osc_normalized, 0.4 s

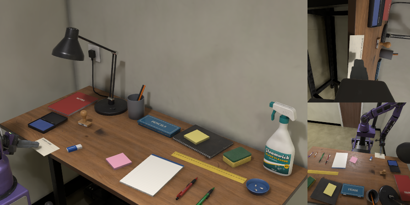R 338 250 26, 88 -6 -47, 47 -3 88, 0. Camera -397 -1036 912, 67 59 -45, 65 -76 -2

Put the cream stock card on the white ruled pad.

[-0.137, 0.013, -0.077, -0.024, -0.423, 0.004, 0.41]
